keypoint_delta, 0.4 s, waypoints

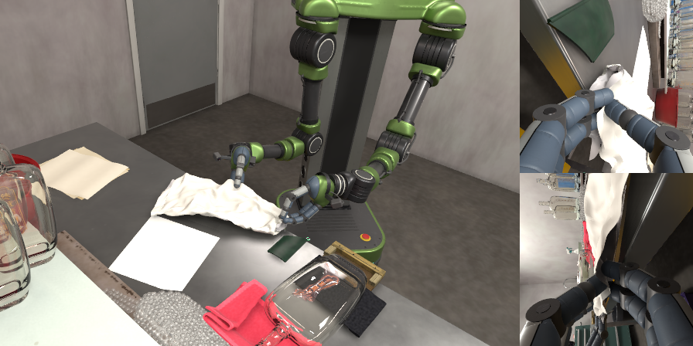R -20 619 876, -4 16 -99, -13 98 16, 0, tips 0 -6 146, 12 4 147, -12 3 148. L 111 618 748, -77 44 -47, -49 -87 -2, 0, tips 0 6 145, 12 -2 146, -12 -3 146. Camera 1403, 4 55 84, 100 -7 0

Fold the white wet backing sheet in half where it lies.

R505500496501496500500505502t500516492i500487494m500486493 L498500502501500501501500501t500486493i500511495m500510495
